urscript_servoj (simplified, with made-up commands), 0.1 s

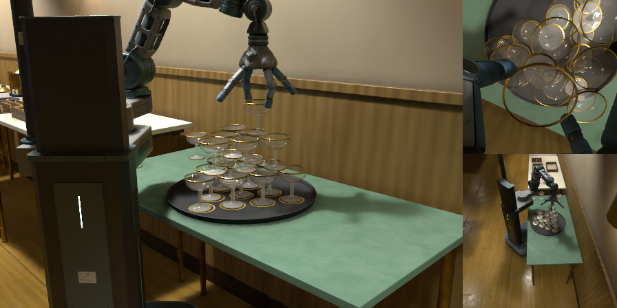R joints 13 91 21 88 0 71 -136, 123 -435 1007, 0 0 -100, 84 54 0, 85, tips 0 -51 158, 126 0 136, 0 52 157, -126 0 136. Torso joints 582. Base. Camera -1318 -443 1227, 96 6 -26, 6 -100 -2
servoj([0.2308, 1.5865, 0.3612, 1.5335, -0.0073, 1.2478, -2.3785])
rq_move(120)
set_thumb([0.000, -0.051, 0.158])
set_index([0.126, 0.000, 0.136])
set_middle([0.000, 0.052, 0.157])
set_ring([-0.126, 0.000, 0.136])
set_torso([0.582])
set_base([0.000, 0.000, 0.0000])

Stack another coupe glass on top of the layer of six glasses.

servoj([0.2266, 1.5916, 0.3666, 1.5429, -0.0058, 1.2308, -2.3800])
rq_move(144)
set_thumb([0.000, -0.047, 0.158])
set_middle([0.000, 0.045, 0.156])
